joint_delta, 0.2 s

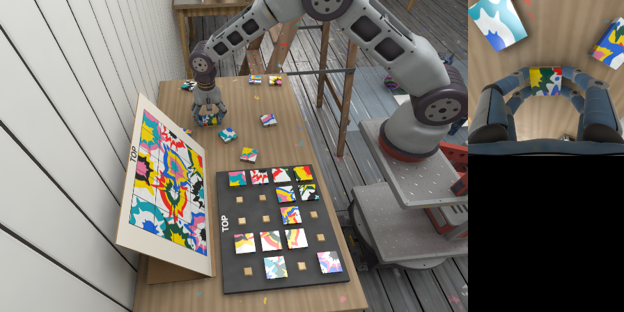R joints 18 50 80 0 49 -23, 923 -209 22, 1 0 -100, 100 8 1, 47, tips 18 -31 147, 18 32 147, -18 31 147, -18 -32 147. Torso joints 386. Camera 896 555 746, -5 -62 -78, -100 9 -1

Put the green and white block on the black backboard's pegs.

R497479505500516508483t500510497i500485495m500486496r500514496
